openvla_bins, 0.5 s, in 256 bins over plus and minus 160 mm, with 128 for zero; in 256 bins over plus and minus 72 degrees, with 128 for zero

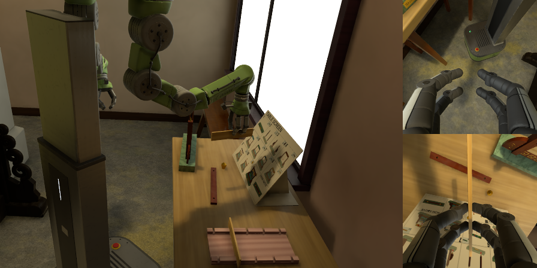R 156 -11 1430, -7 90 43, -37 -43 82, 0, tips 18 -7 146, 18 9 146, -18 8 146, -18 -8 146. L -525 -153 1808, 18 98 -3, -87 15 -47, 24, tips 19 20 146, 18 -20 147, -18 -20 146, -18 20 147. Base. Camera 842, 8 -90 -43

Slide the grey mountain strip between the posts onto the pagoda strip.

88 66 183 132 84 107 0 128 128 128 128 128 128 128 128 128 128 128 128 128 128 128 128 128 128 48 128 128 128 128 128 128 128 128 128 128 128 128 128 128 128
